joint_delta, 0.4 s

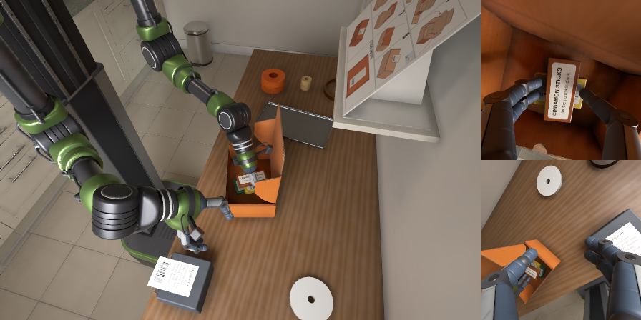R joints 29 -12 119 57 -83 95, 471 -290 219, 41 10 -90, -52 -79 -32, 73, tips 0 -45 146, 12 44 146, -12 44 146. L joints -30 3 82 18 -48 140, 490 -23 53, 12 7 -99, 51 -86 0, 59, tips 0 38 145, 12 -37 146, -12 -41 147. Torso joints 819. Base. Camera 623 -503 812, -20 57 -80, 96 28 -4

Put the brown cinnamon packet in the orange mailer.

R500500500500500500499t500500500i500499500m500500500 L496487571486443522499t500500500i500500500m500504501 B500500500
